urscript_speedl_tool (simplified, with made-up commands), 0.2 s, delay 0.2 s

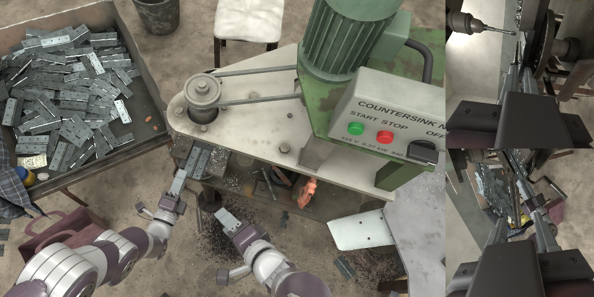R 11 816 167, -50 59 63, 36 81 -47, 46. L -119 995 347, 32 0 95, 0 100 0, 12. Camera 1665, 0 92 40, 100 0 0

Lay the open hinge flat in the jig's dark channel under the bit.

right: speedl(in_tool([0.000, 0.000, 0.000, 0.00, 0.00, 0.00]), a=5)
right: rq_move(129)
left: speedl(in_tool([0.064, -0.045, -0.038, 0.00, 0.00, 0.00]), a=5)
left: rq_move(223)
